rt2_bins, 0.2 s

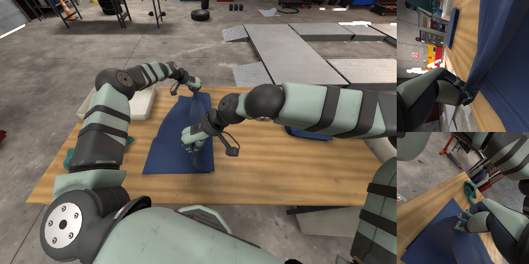R 313 114 972, -1 0 -100, -33 94 1, 0, tips 13 32 106, 18 44 106, 5 44 107, -11 39 103. L 706 255 877, 41 11 -90, -32 95 -4, 1, tips 13 -29 105, 18 -43 106, 3 -41 107, -10 -38 103. Base. Head 20 55. Camera 123 26 1373, 54 20 -82, 34 -94 0

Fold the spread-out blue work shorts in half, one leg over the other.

0 123 143 120 128 128 128 255 128 128 128 128 128 128 128 128 128 128 128 128 127 132 125 128 128 128 255 128 128 128 128 128 128 128 128 128 128 128 128 128 128 128 128 128
